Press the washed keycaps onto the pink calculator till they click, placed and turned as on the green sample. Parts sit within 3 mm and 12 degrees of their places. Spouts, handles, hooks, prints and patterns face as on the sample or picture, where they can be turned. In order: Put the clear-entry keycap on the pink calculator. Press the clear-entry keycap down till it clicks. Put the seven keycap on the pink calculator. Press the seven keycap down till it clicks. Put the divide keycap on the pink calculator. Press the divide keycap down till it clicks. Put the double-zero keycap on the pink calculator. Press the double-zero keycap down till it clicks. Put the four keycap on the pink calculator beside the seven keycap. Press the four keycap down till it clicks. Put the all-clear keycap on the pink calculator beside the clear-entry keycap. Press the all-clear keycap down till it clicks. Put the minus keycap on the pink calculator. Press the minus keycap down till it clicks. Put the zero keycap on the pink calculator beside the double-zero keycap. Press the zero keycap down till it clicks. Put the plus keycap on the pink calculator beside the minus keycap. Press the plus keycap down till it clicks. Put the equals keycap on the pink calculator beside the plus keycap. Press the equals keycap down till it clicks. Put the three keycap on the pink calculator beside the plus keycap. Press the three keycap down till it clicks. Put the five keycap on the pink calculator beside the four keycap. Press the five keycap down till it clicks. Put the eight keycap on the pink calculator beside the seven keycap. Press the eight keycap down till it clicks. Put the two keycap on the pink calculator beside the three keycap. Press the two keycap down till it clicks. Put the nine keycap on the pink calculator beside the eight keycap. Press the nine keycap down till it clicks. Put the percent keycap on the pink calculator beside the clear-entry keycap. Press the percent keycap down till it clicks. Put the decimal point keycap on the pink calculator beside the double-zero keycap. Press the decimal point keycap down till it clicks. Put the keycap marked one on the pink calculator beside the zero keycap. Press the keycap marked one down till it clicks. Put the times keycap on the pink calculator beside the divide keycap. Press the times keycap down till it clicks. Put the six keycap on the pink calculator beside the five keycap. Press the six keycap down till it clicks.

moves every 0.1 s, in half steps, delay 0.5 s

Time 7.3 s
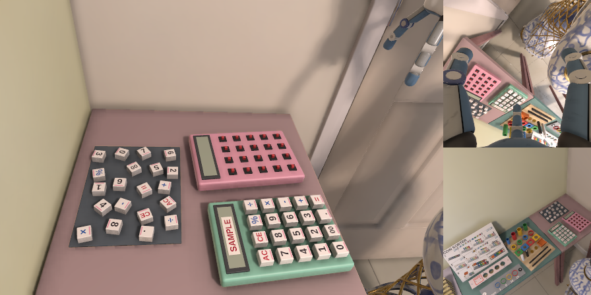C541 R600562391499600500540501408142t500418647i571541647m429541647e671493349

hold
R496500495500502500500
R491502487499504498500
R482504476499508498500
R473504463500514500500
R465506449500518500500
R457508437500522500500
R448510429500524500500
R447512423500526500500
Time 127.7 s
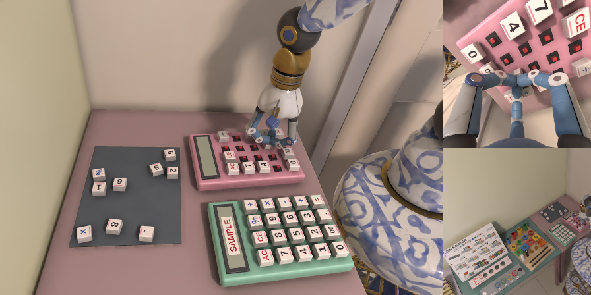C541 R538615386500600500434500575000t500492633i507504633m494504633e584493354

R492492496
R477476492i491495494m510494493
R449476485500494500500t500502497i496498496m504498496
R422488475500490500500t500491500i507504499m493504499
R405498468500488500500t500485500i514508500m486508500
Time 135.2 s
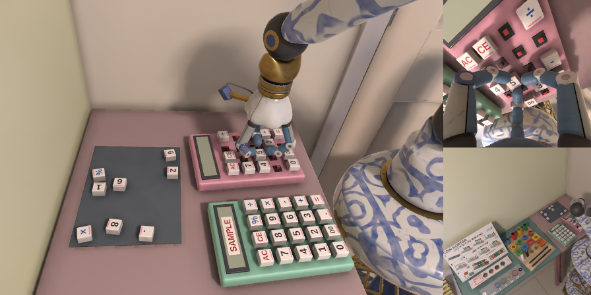C541 R532615379500600500578500562021t500481633i514508631m483511633e576501333

Rt500498500i502501500m498501500
Ri504502501
Ri504502501m499500500
R500498500m500499500
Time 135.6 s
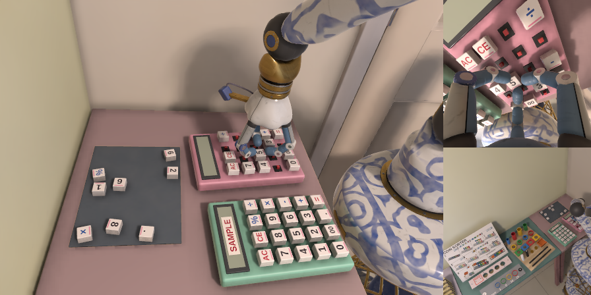C541 R532615379500600500578500562021t500480633i514508631m483511633e576501333

R500492500
R502490496t500506500i496498501m504497500
R503496488i496498501m504497500
R503500488i496498500m504497500
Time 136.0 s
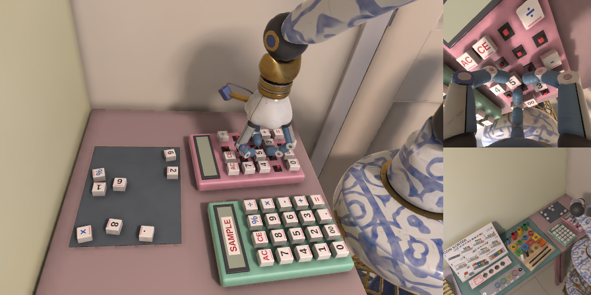C541 R532615379500600500578500562025t500479633i516509632m481512633e576501333

R501500494t500504500i495497500m505497500
Rt500504500m505497500
Rt500501499i498499499m502499499
Rt500503497i495497496m505497496
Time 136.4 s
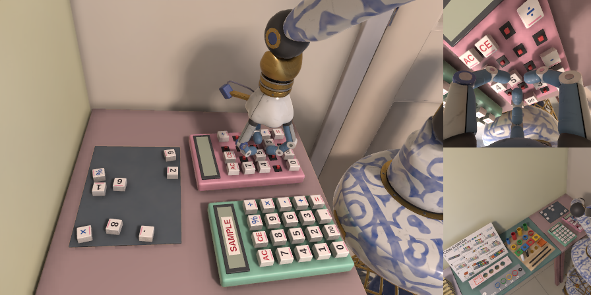C541 R532614378500600500578500562022t500481633i516510633m483510633e577501332

Rt500504500i496497500m504498500
R500500500i497498501
Rt500503502i498499502m503499502
Rt500504500i496498500m504498500
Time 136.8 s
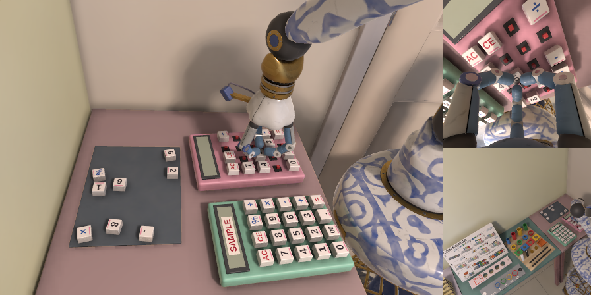C541 R532614377500600500578500562011t500487633i511507633m488507633e578501332

R500500500t500505500i496498500m504497500
R500504500t500502499i497498498m503498498
R500508500t500503498i496498497m504497497
R500508500t500503497i495497496m505497496
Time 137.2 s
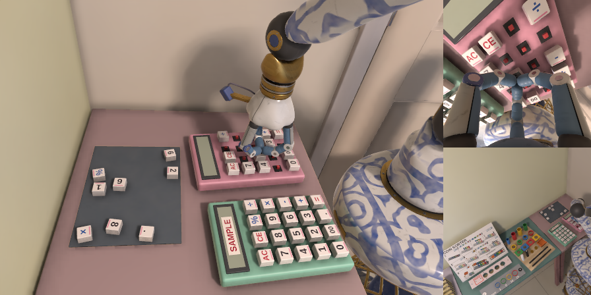C541 R532614377500600500578500562002t500491633i508504633m492505633e578501332

R500508500t500505497i494497496m506496496
R500512500t500507496i490495494m509494494
R500514500t500508495i489494492m511493492
R500514500
hold
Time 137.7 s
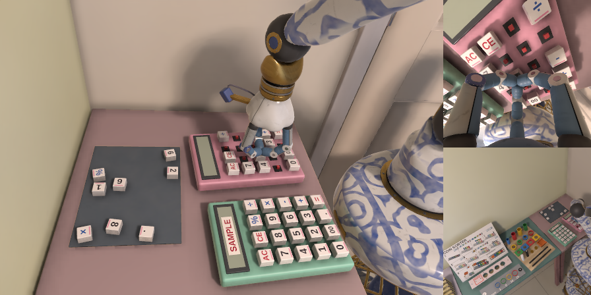C541 R532615376500600500578500562000t500492633i507504633m493504633e577501332

hold
R493494493
R479478485
R453478470500496500500t500502497i494498495m504497495
R430490452500490500500t500491500i505504498m493503498
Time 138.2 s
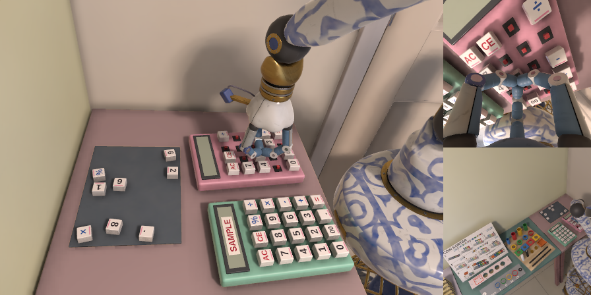C541 R532615377500600500578500562000t500493633i507504633m494504633e577501332

R416498442500488500500t500485500i512508499m486507499e467534465
R414498439498488501500t500485502i513508501m486508501
R413500437498488501500t500491500
R411500438498488501500
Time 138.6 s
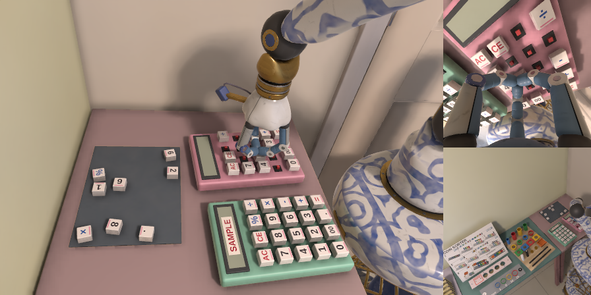C541 R529612374500600500578500562000t500493633i507503633m494504633e578501331

R411500438498490501500
R413500437500490503500
R414500439500488503500
R414500439498488501500
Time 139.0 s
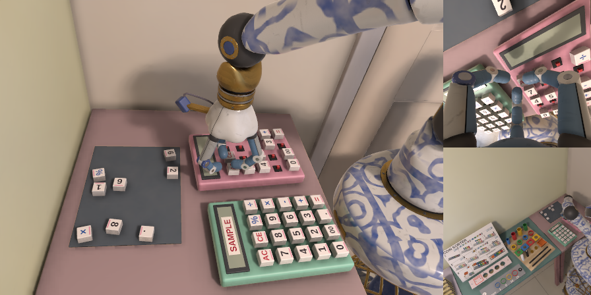C541 R511612361500600500572499569026t500478634i518510632m482510632e572508324

R413500442498488501500
R417504444500488503500
R434518456500488503500e460556502
R453530470498490501500
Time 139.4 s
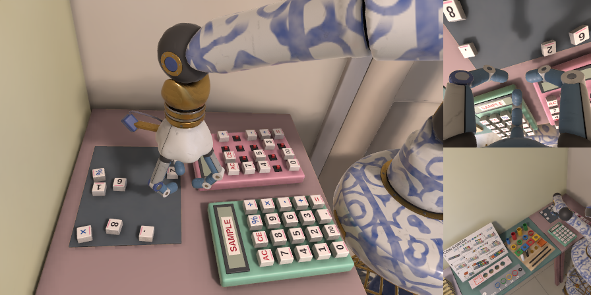C541 R492612347501600501566499575031t500476633i520511633m479512633e563517320

R473530483498492501500
R488524494500494503500
R499512498
R500504500
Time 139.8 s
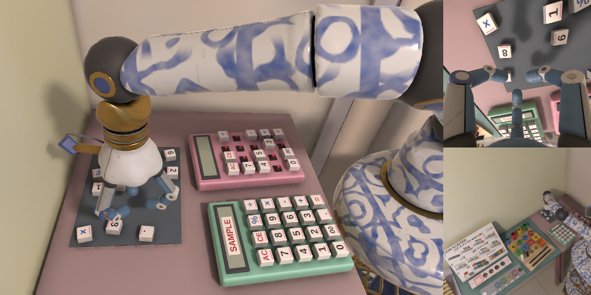C541 R475613334501600501559499581031t500476633i520511633m479512633e553529320

hold
hold
R500506500
R500512500
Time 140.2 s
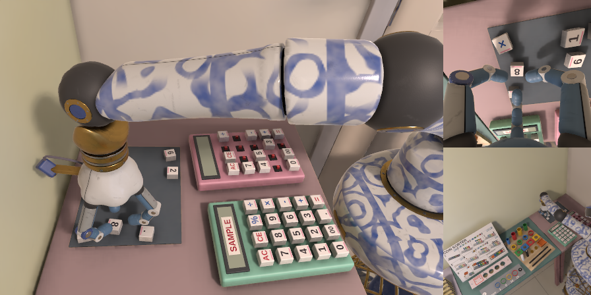C541 R470619331501600501554499584031t500476633i520511633m479512633e548537320

R500514500
R500512500
hold
R500502500
Rt500504500i497499500m503498500
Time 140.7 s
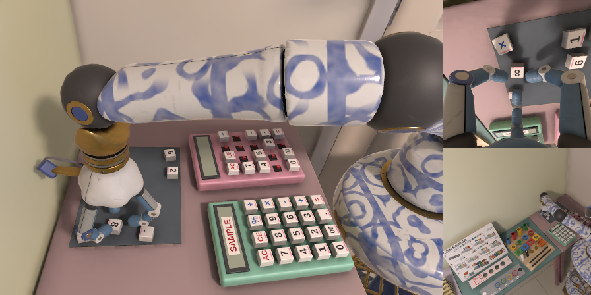C541 R470620331500600500554500584031t500476633i520511633m479512633e548537320

Rt500506500i495497500m505497500
R500500500
Rt500504500i496497500m505497500
Rt500500498i497498497m502499498
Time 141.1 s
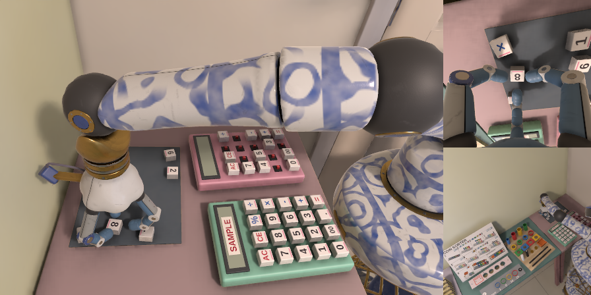C541 R470622331500600500554500584031t500476633i520511633m479512633e547538320

hold
Rt500501498
Ri499498499
hold
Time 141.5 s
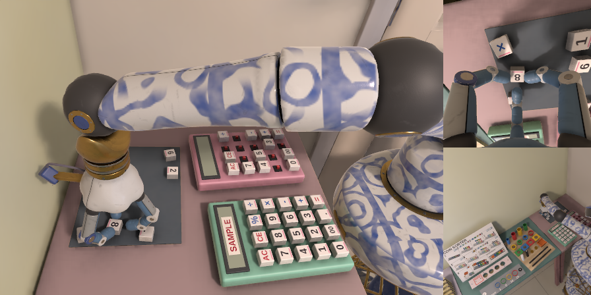C541 R470622331500600500554500584023t500480633i517511634m484509633e547538320

hold
R500496500
R500490500
R500480500
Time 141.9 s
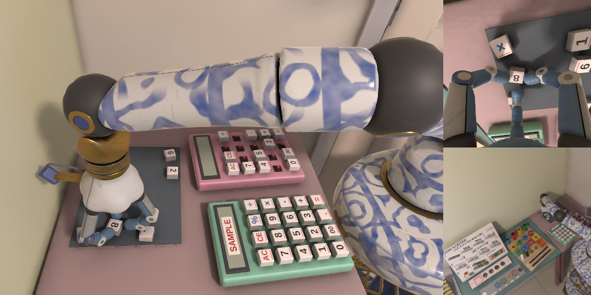C541 R470622331500600500554500584022t500479632i516511632m485508631e547538320

R501472502500496500500i500497499
R505462504500480500500
R511454509499460498500
R524458520499438498500
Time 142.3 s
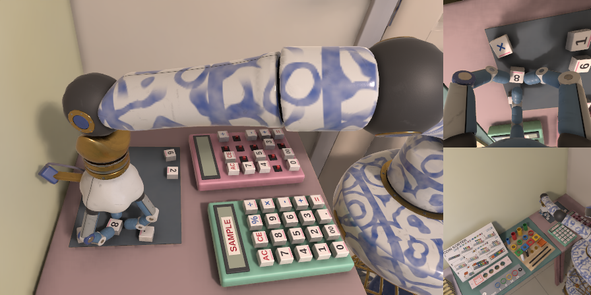C541 R470622331500600500554500584022t500479632i516511633m485509631e547538320

R537468530500420500500
R546482536500414500500e531448512
R548494539499412498500
R548500539499412498500
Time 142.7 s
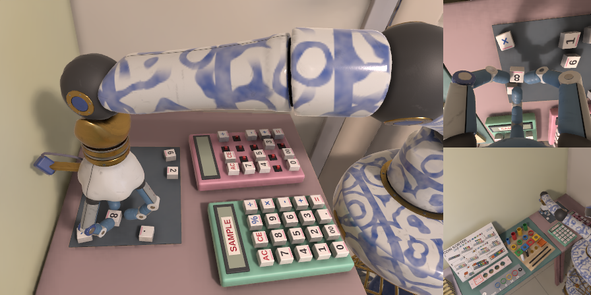C541 R470615331500600500545500589022t500479632i517510633m485509631e549535320

R549500541500412500500
R549498541502414499500
R549498541500414497500
R550500538499412498500
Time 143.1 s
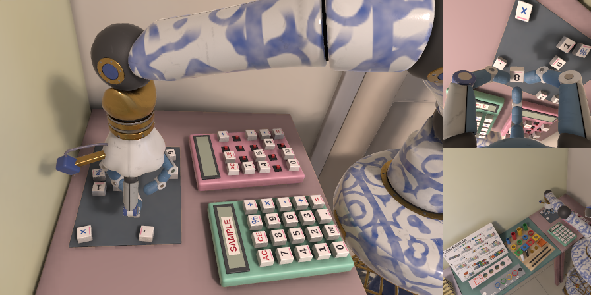C541 R479609338499600500487500599022t500479632i517510633m485509631e554524324

R550500538500412500500
R548498539500414500500e527468534
R548498539500414497500
R548500539500412497500
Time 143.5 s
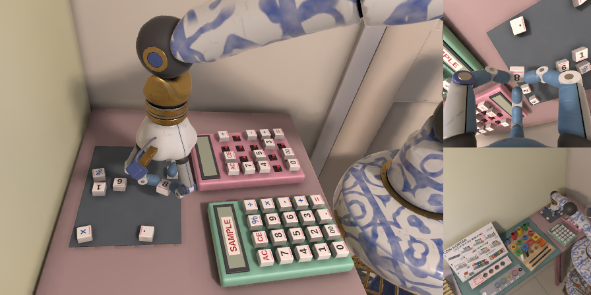C541 R489609347499600500429500570022t500479632i517510633m485509631e561513331

R549500541499412498500
R549500541500414500500
R548500539500414500500
R548500539499412498500
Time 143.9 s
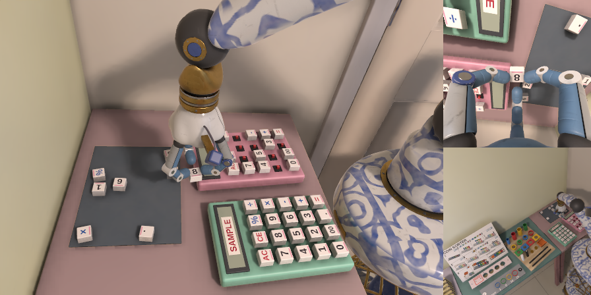C541 R500609356499600500401499512022t500479632i517510633m485509631e567504340

R547500538499414498500
R539502531500426500500
R529504523502442499500
R519506516502462499500
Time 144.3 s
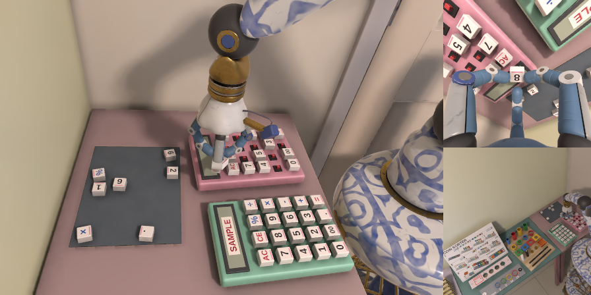C541 R511609365499600500415499448022t500479632i517510633m485509631e573498349

R511508509500480500500
R505504504500492500500
hold
R500500500
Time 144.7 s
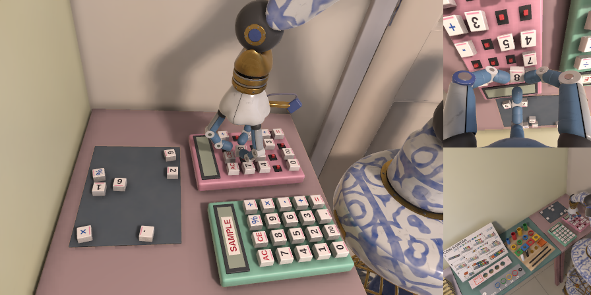C541 R520610372499600500459499409022t500479632i517510633m485509631e580494357

hold
R500502500
R500510500500502500500
R498518501500506500500
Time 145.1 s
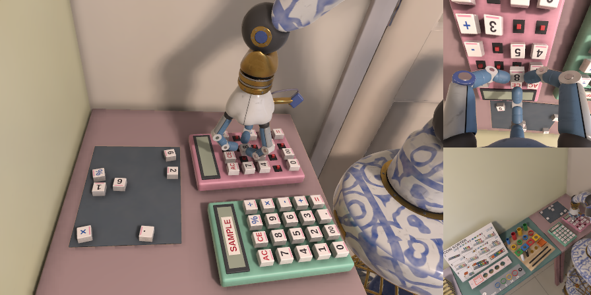C541 R522611374500600500472500404022t500479632i517510633m485509631e581494358

R498516501
R500510500
R502506499
R500506500
hold
R500500500
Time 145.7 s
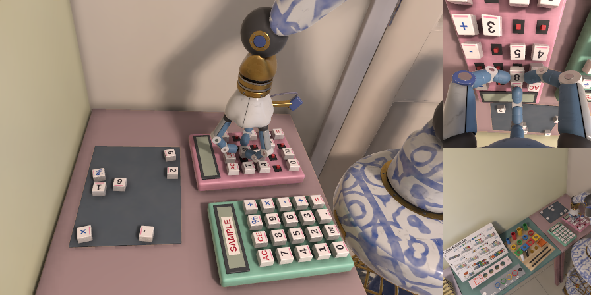C541 R522613374500600500470500405022t500479632i517510633m485509631e579495358

hold
hold
Rt500501499i499499499
Rt500501500i499500500
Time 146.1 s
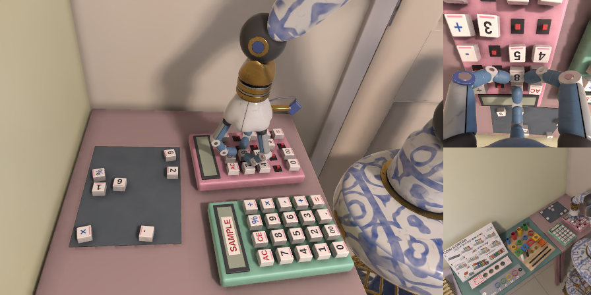C541 R522615374500600500469500405022t500479632i517510633m485509631e578495358

Rt500499500i501501500m499501500
Rt500498500i502501500m498501500
Rt500497500
Rt500499500m497502501
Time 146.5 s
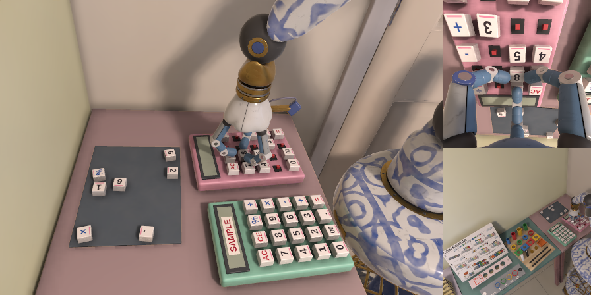C541 R522615374500600500469500405022t500479632i518510633m485509631e578495358

R500496500
R500490500m497501501
R506490501t500506500i495497500m503498501
R514496502i491495500m505497501
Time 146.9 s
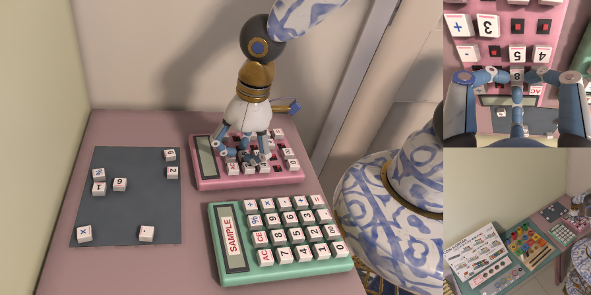C541 R522615374500600500469500405024t500479632i518511633m484509631e578495358

R514500502i495497500m504498500
R507500503t500504500i495497500m505497500
Rt500503500m504498500
Rt500504500
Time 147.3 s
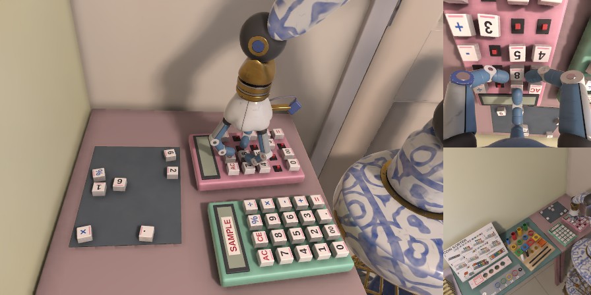C541 R522614374500600500469500405028t500477632i519511633m482511632e578495358

Rt500504500i495497500m505497500
Rt500504500m505497500
Rt500504500i495497499
Rt500505500i495497499m505497499
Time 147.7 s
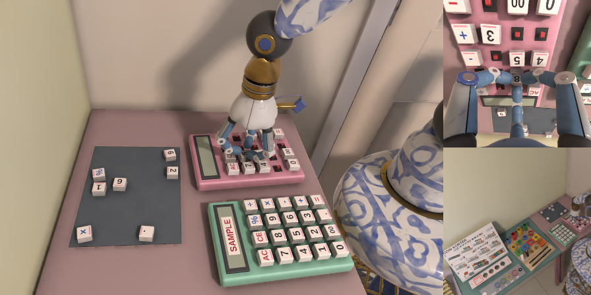C541 R524614375500600500469500405015t500484632i513507633m486508633e580494358

Rt500505500
Rt500505500
R500502500t500502498i496498497m504498497
R500506500t500503497i495497496m505497496
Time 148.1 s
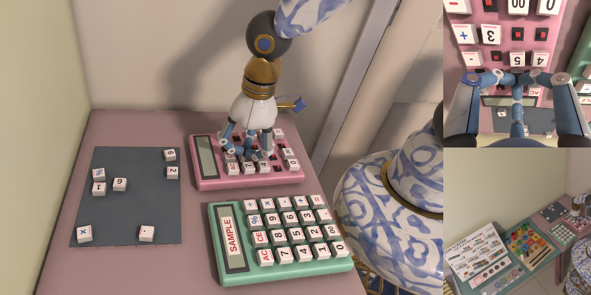C541 R524614375500600500469500405005t500489633i508505633m491505633e580494358

R500508500
R500508500t500503498
R500510500
R501512502
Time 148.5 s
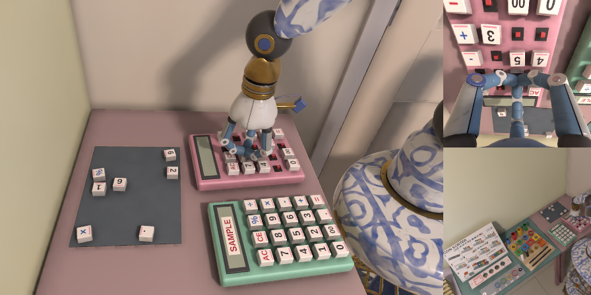C541 R524614375500600500469500405000t500493634i506504634m493504634e580494358

R501514502t500504498i493497496m507497496
Rt500506497i490495494m510495494
Rt500507496i488494493m512494493
hold
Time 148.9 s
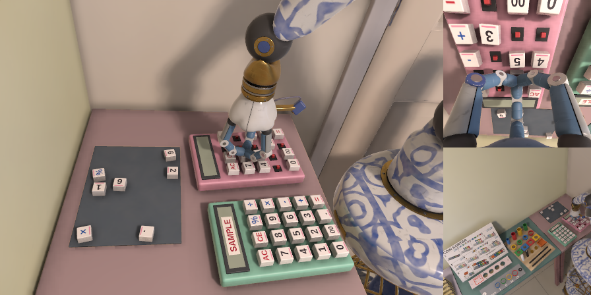C541 R524615375500600500469500405000t500493632i507503633m493504633e579494358

hold
R494492499
R479476495i489494493
R449478487500504500500t500501497i495498494m505498494e478510484
R422488480500506500500t500491501i506504498m494504498
R405498478502506499500t500484501i513509499m487508499
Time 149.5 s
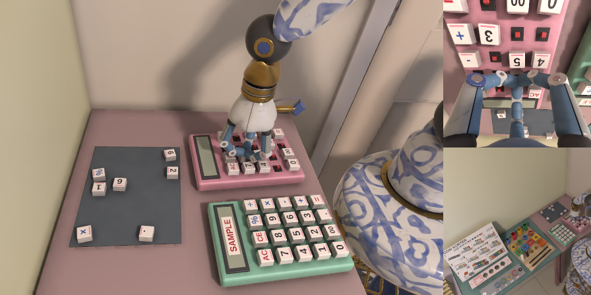C541 R524615374499600500469500405000t500493632i507503633m493503632e579495358

R402500477500506500500t500485503i513509501m487508501
R404502476498506501500t500491500m490506501
R409506480500508503500t500497499
R427518484501508502500i502501500
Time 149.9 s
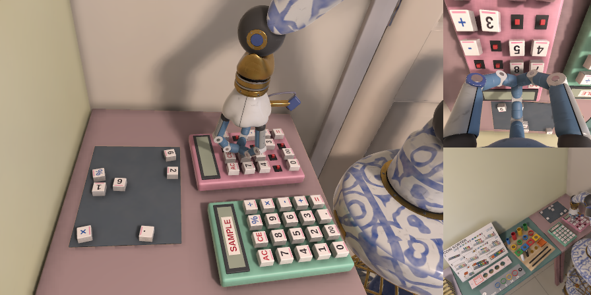C541 R519612373500600500468500405000t500493633i507502633m494503633e578495357

R449530487501506502500
R471532494500506503500
R489524498
R500512500
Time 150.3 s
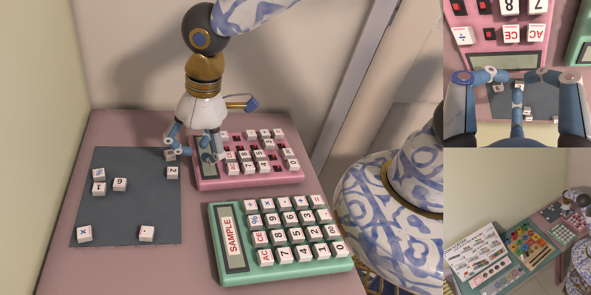C541 R498612368501600500464500407028t500477634i518511633m481511633e564504353

R500504500
hold
hold
R500506500
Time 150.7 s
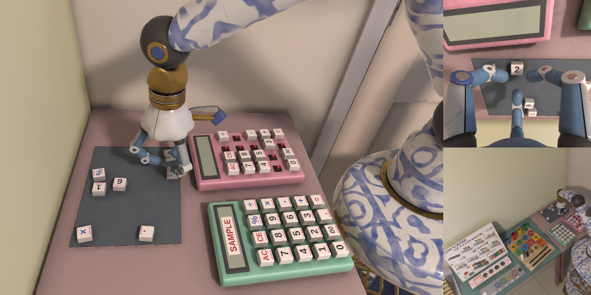C541 R486617365501600500459501409031t500476633i520512633m479512633e554512352

R500512500
R500514500
R500512500
R500508500
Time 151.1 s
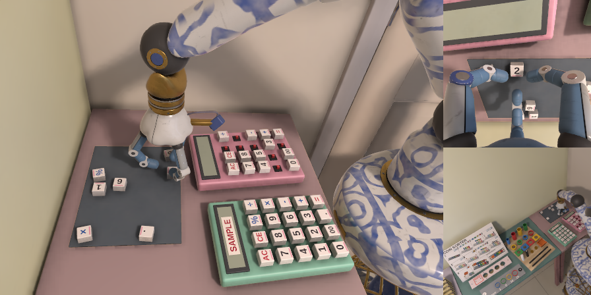C541 R485619365500600500459500409031t500476633i520512633m479512633e553513352

hold
R500500500
Rt500504500i497498500m502499500
Rt500506500i495497500m504498500
